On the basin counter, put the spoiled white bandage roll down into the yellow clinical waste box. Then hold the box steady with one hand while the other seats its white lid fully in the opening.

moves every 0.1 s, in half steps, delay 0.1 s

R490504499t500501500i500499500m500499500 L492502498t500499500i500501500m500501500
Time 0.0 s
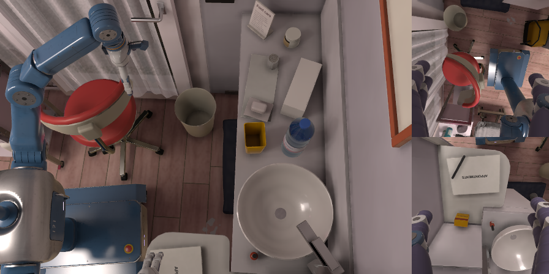C572 R445757233500600500494500600126t500425646i512574647m488574647e368732228 L421751386500600500505500400126t500575645i512426647m488426647e348730364

R492504505502500499500t500512500i500488500m500488500 L497502499499500498500t500488500i500512500m500512500
R497514514504500500500 L506508498500502496500
R504530533511502502500t500511499i500489499m500489499 L519518497497504492500t500489500i500511500m500511500
R510544553516504507500t500507499i500490499m500490499 L535524495498504489500t500492499i500510499m500510499
R514556567521508508500t500506500i500496500m500496500 L550534492498506485500t500494500i500511500m500511500
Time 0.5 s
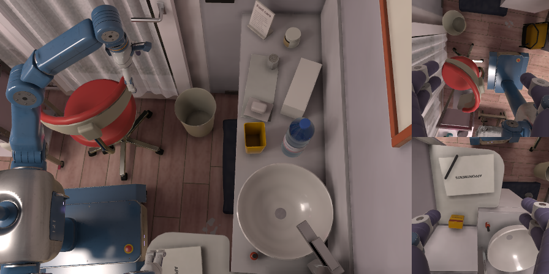C572 R447760238498600505496495600106t500438646i512561647m488561647e368732229 L424753386504600499503499400107t500563646i512439647m488439647e348730364

R514562579525510510500t500506500i500495500m500495500 L562540489494508480500t500494500i500511500m500511500
R512564582529512512500t500503500i500499500m500499500 L565544487493508478500t500494500i500512500m500512500
R507562583529514512500t500502501i500492500m500492500 L567544486495506477500t500493500i500512500m500512500
R506560584528516515500t500501500i500497500m500497500 L570544484494506475500t500492500i500512500m500512500
R505556582530518517500 L570542484491504475500t500492500i500512500m500512500
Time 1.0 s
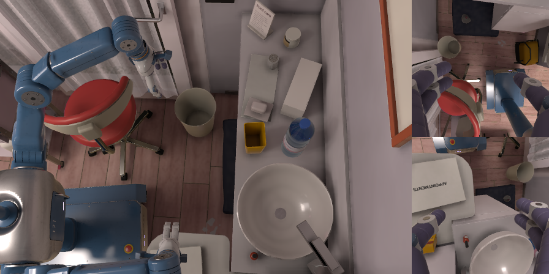C572 R452776260489595529508472596092t500444646i512553647m488553647e374737234 L443764383521598494496495400080t500553646i512456647m488456647e352732365

R502554579528518518500t500512500i500491500m500491500 L571542486491502475500t500492500i500505500m500505500
R499548574526520519500t500501500i500501500m500501500 L570544487493502474500t500491500i500505500m500505500
R499544569526520519500 L570544487494500471500t500491500i500504500m500504500
R498542565523522518500 L571542488494498471500t500490500
R499538562522522519500 L571542493494496471500t500497499i500504499m500504499
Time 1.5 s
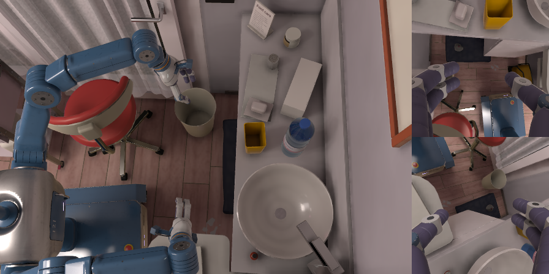C572 R454789281481583553531454583087t500447646i512551647m488551647e380742238 L465775379542590487492489401058t500541646i512465647m488465647e357735366

R500534559522522519500 L569544497494494471500t500488498i500511498m500511498
R499534555520522520500 L568542502494492471500t500496499i500503499m500503499
R497532552518522522500 L567542509495488470500t500488498i500507499m500507499
R499532548518522522500 L563542517498486471500t500502501i500495501m500495501
R500530545517522523500 L559542522501486471500
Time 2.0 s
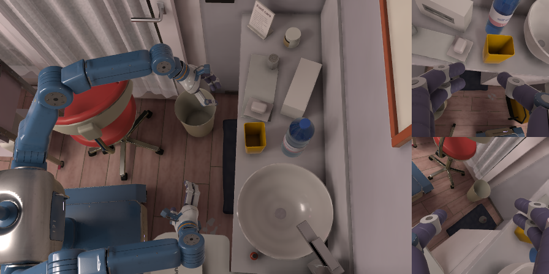C572 R456798296479568570556450566090t500446646i512553647m488553647e384747242 L485787380564576487496486401040t500529644i512473645m488473645e364740368

R501528542515522524500 L554542530503484472500
R502528541515524524500 L548542536506482472500
R503528538515524524500 L543540542507482474500
R502528537515524524500 L538540545510480475500
R504530533513524525500 L532538551514480477500
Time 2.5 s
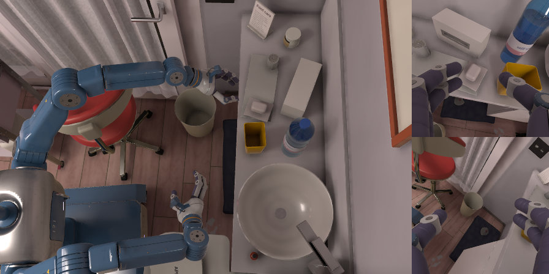C572 R458806308482553583579457544090t500446646i512553647m488553647e387752245 L501798389581559500507490401049t500534645i512468646m488468646e370747369

R505530530513524525500 L526538552515482479500
R504528528510524524500 L520536554518482479500
R504528526510524524500 L514536555519482481500
R506530525512524526500 L510542557522484482500
R507532522512522526500 L506544558523484483500
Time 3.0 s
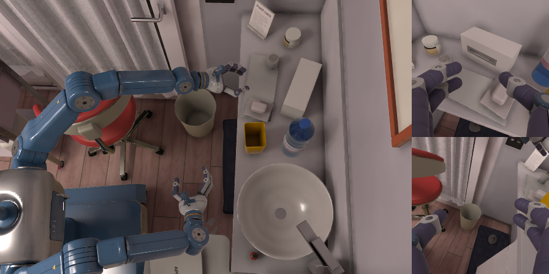C572 R462814316491540591594474521090t500446646i512553647m488553647e389756249 L509808403589541521522502403049t500534645i512468646m488468646e377755371

R507534519510524527500 L503546553522484486500
R506534517509524525500 L500546545520488487500
R504528514508522523500 L497540528515494490500
R502524511506518520500 L493530516508500495500
R499514506503510512500 L494514506
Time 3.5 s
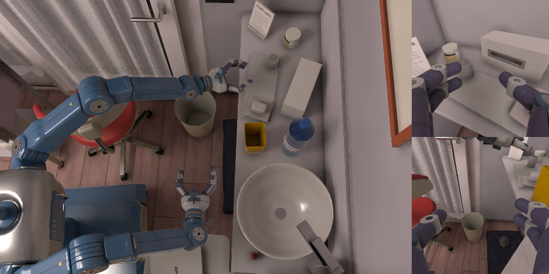C572 R466823321502532595600496499090t500446646i512553647m488553647e391761252 L511819414590527534531515406049t500534645i512468646m488468646e384767372

R495504503 L492504503
hold
R493496500500500500500
hold
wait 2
R491496501
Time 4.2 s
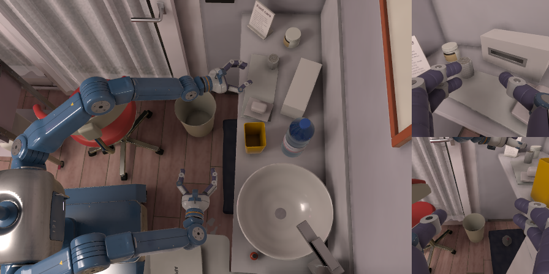C572 R466825321504531595600500496090t500446646i512553647m488553647e392762252 L511821414590526534531515406049t500534645i512468646m488468646e385768373

L489494502
R489496502
R491496501
hold
hold
L494500502
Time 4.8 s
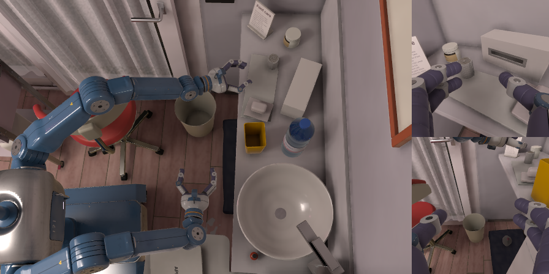C572 R466825321504531595600500496090t500446646i512553647m488553647e391762252 L511820414590526534531515406049t500534645i512468646m488468646e384768373

R493508500e525550491 L492508503e528558487
R493524500e525568491 L492524503e528574487
R494542502e525582491 L492540503e528588487
R494550502e527588490 L494550502e529594486
R494548502e527588490 L494548502e529592486
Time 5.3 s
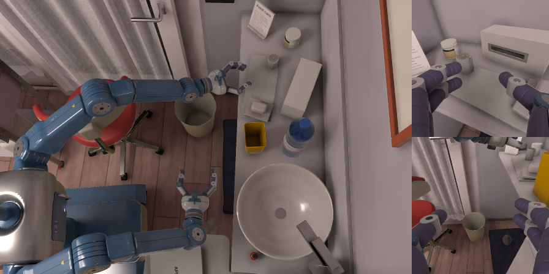C572 R466830321504531595600500496090t500446646i512553647m488553647e392767252 L511826414590526534531515406049t500534645i512468646m488468646e384773373

R493542500e525584491 L493542500e528590487
R493536500e522582491 L491536501e525586487
R493528500e521576492 L491528501e523582488
R494512502 L494514502
L494500502
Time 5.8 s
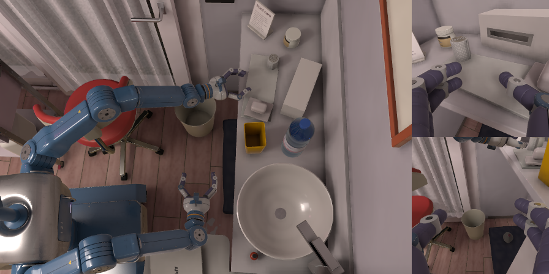C572 R466842321504531595600500496090t500446646i512553647m488553647e391780252 L511838414590526534531516406049t500534645i512468646m488468646e384786373

R493496500502500499500
hold
hold
L500502504502504499500
L506508506502510499500
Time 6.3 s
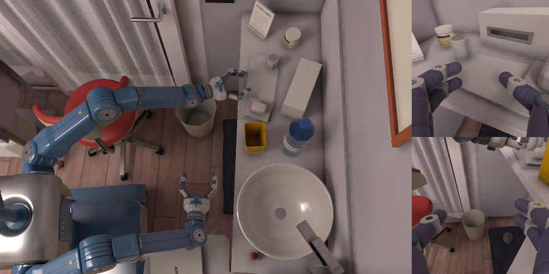C572 R466842321504531595600500495090t500446646i512553647m488553647e392780252 L511838414590526534531515406049t500534645i512468646m488468646e385786373

L506514506500514500500
L505514504500514500500
L501516502498514501500
L500516500498514501500
L497518499501512502500
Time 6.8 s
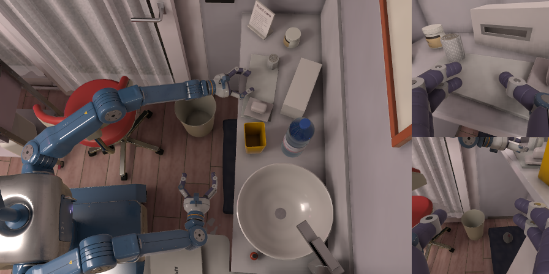C572 R466842321504531595600500495090t500446646i512553647m488553647e392780252 L516842417594527522518515403049t500534645i512468646m488468646e388797376

L490520495501508502500
L483518492
L479512489
L476510489
L475508487
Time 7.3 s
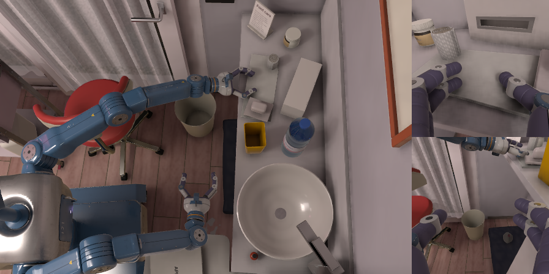C572 R466842321504531595600500495090t500446646i512553647m488553647e392780252 L519846418594528518514516402049t500534645i512468646m488468646e389804376

L476504489500500500500
hold
Lt500501500
hold
L474504488500498500500
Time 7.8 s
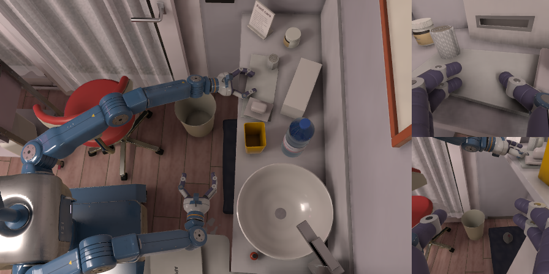C572 R466842321504531595600500495090t500446646i512553647m488553647e392780252 L519847418595527517513516402049t500534645i512468646m488467646e390805376

L472504489500496500500
L469502491502492499500
L466502491502488499500
L466502491502486499500m500499500
L469502491502484499500
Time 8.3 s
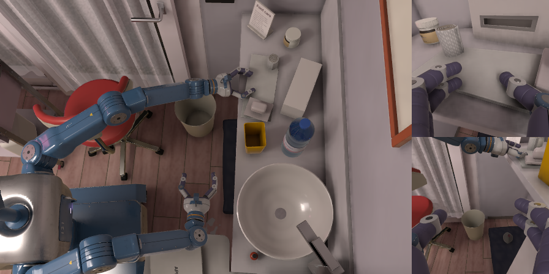C572 R466842321504531595600500495090t500446646i512553647m488553647e392780252 L517847419594526522519516403050t500534645i512468646m488467646e389800376

L471500495502484499500
L473500495501486502500
L476500496501486502500
L476502496501486502500
L477502498501486502500
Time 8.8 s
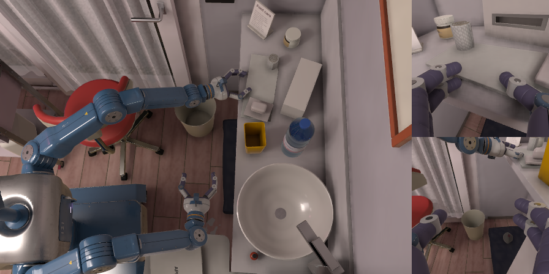C572 R466842321504531595600500495090t500446646i512553647m488553647e392780252 L511847418590525537533516407050t500534645i512468646m488467646e387792373

L480502498501490502500
L484502501501494502500
hold
hold
L494496502
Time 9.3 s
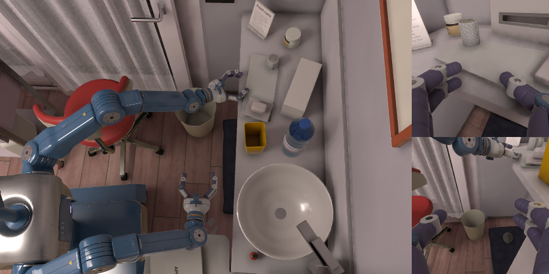C572 R466842321504531595600500495090t500446646i512553647m488553647e392780252 L509847418587525542539516409050t500535645i512468646m488467646e387790372

L498490501501504502500
L510488501500514500500
L516490499499522498500
L513496499500522500500
L508498497500518500500
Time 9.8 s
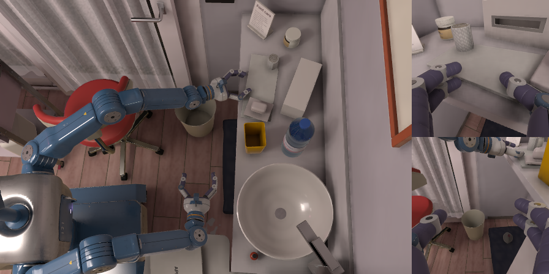C572 R466842321504531595600500495090t500446646i512553647m488553647e392780252 L513845417591525532528516405050t500535645i512468646m488467646e387794375

L502498492498516501500
L499500491499516503500
L495500492501514502500
L489508490499510503500
L484510489498506501500
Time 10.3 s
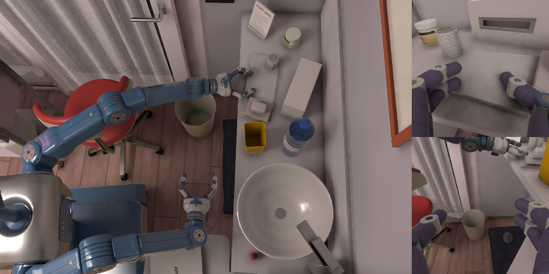C572 R466842321504531595600500495090t500446646i512553647m488553647e392780252 L518846418594527519515516402050t500535645i512468646m488467646e389803376

L480512487
L477512486
L475514487
L472514489500496500500
L469514491502492499500m500501500
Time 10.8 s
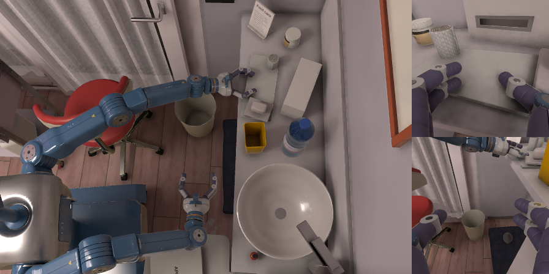C572 R465842321504531595600500495090t500446646i512553647m488553647e392780252 L519847418595527517513515402049t500533645i512468646m488466646e390805376

L467512493502490499500
L465512494501488502500
L468512494502488503500
L472512494502490503500
hold
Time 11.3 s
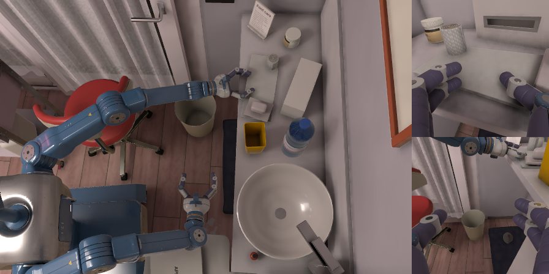C572 R466842321504531595600500495090t500446646i512553647m488553647e392780252 L516847419593525526523515404051t500535645i512468646m488467646e389799375

L483512492
hold
hold
L481500493t500509500i500491500m500491500
L478486495t500524499i500479500m500479500
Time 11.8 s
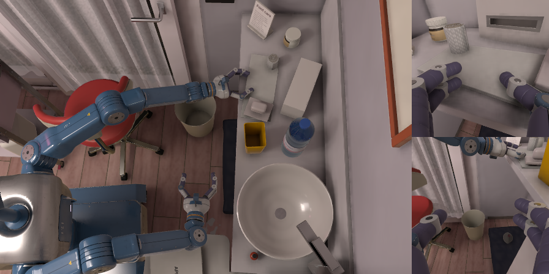C572 R466842321504531595600500495090t500446646i512553647m488553647e392780252 L515847419593525528525515404050t500534645i512467646m488467646e388797375

L477470493500496504500t500540497i500472500m500472500
L479456489500492507500t500532498i500476500m500476500
L481454488498490508500t500514499i500484499m500484499
L477454486495490510500t500500501
L473450468484500512500m500497500
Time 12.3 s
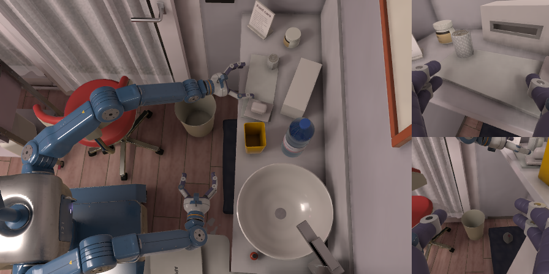C572 R466842321504531595600500495090t500446646i512553647m488553647e392780252 L512840418590529532529516406116t500571644i512438647m488438647e385789375

L472436444472510513500t500496501
L468432435469514515500i500499500
L469432428470516516500t500499500
L471438421476518518500
L477442411480518520500
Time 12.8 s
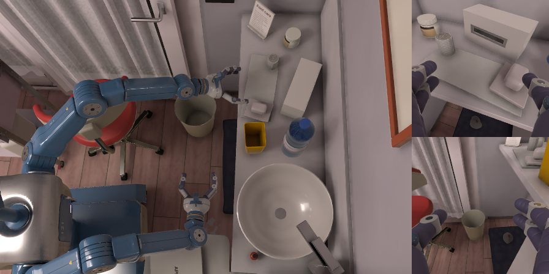C572 R466842321504531595600500496090t500446646i512553647m488553647e392780252 L506825403587546517520498402114t500566645i512435646m488435647e376772373

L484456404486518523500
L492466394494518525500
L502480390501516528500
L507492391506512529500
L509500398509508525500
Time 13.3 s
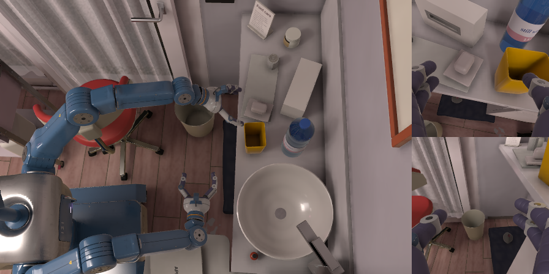C572 R466842321504531595600500495090t500446646i512553647m488553647e392780252 L504814376576565499506491401114t500566645i512435646m488435647e376765361

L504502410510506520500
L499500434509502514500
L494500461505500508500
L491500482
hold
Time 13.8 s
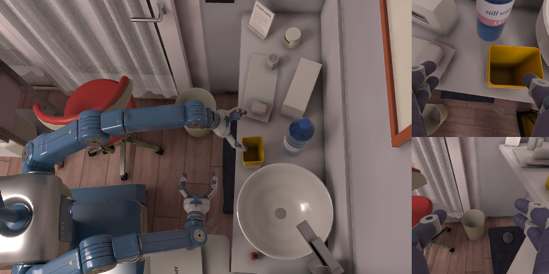C572 R466842321504531595600500495090t500446646i512553647m488553647e392780252 L507815356564577502503500400114t500566645i512435646m488435647e384771346

hold
hold
L489500498
L488502489500500500500
L485502476499500503500
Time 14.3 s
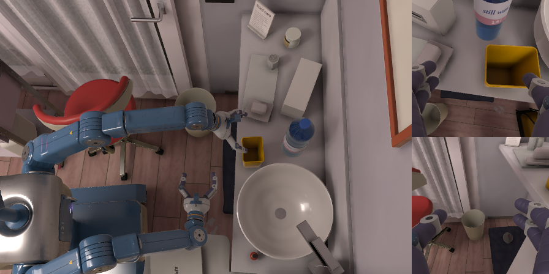C572 R466842321504531595600500495090t500446646i512553647m488553647e392780252 L507815354563577502503500400114t500566645i512435646m488435647e385771345

L480502453499500506500
L478504438500500507500
L479502445502500506500
L481502462500500504500
L485502484
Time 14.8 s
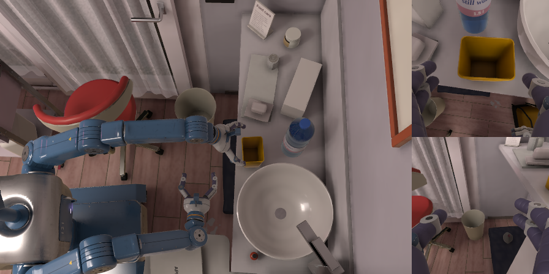C572 R466842321504531595600500495090t500446646i512553647m488553647e392780252 L504816342559581502503501400114t500566645i512435646m488435647e385771339

L488502496
hold
hold
L493508500t500495500i500506500m500504500
L497518502
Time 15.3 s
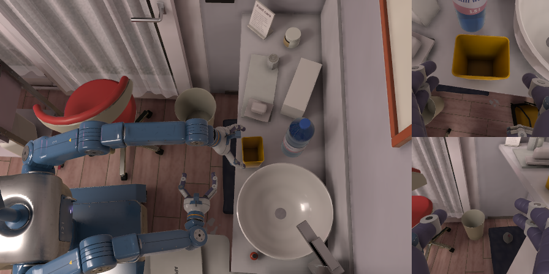C572 R466842321504531595600500495090t500446646i512553647m488553647e392780252 L505816341559581502503500400114t500566645i512435646m488435647e385771338

L501530502i500506500m500504500
L504536502500502500500t500497500i500506500m500504500
L503532501i500506501m500504500
L496524500500500500500t500498500i500506501m500504500
L488514500t500498500i500506500m500504500
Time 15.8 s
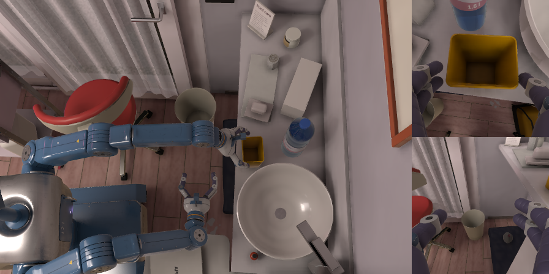C572 R466842321504531595600500495090t500446646i512553647m488553647e392780252 L509823342558581501502500400100t500560646i512444647m488441647e389778339

L483506499500500500500t500497500m500505500
Lt500497500i500504500m500505500
Lt500496500i500505500m500505500
Lt500501500i500501500m500505500
Lm500505500
Lm500505500
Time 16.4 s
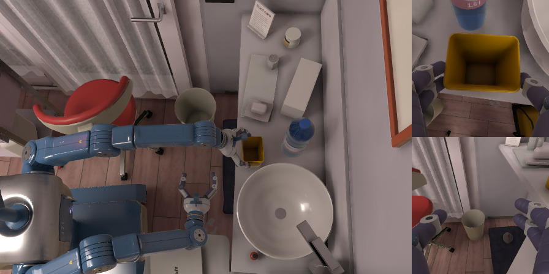C572 R466842321504531595600500495090t500446646i512553647m488553647e392780252 L509824342558581501502500400092t500558645i512449646m488449647e390780339

Lm500505500
Lt500491500i500505500m500503500
Lt500480500i500512500m500510500
Lt500471499i500519499m500517499
Lt500471499i500521499m500521499
Lt500471498i500523498m500523498
Lt500472498
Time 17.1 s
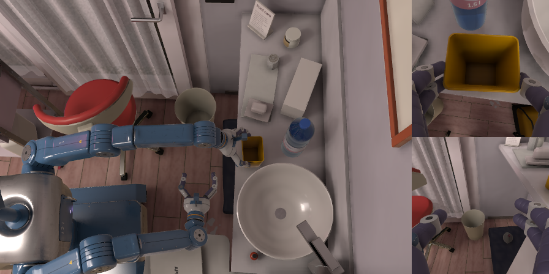C572 R466842321504531595600500495090t500446646i512553647m488553647e392780252 L509824342558581502502500400087t500555645i512450646m488451647e390780339

hold
L480502498
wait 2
L476490499
L471476502498500497500
L463454512496502490500
L457440522496504486500
